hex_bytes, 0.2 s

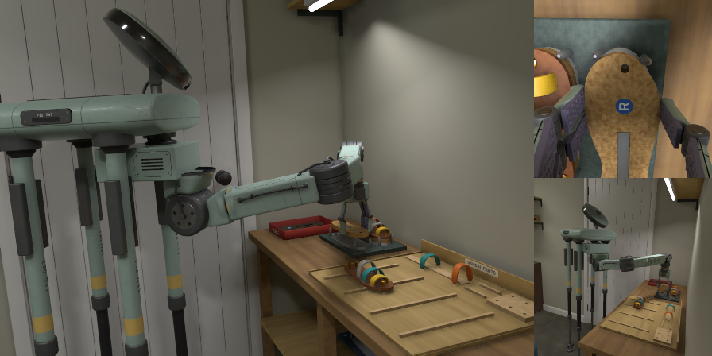R 262 385 1408, 0 100 0, -95 0 -31, 69. Base. Camera 1259, -1 15 99, 100 6 0

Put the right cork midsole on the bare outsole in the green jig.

7FE80081B800800800964800800800
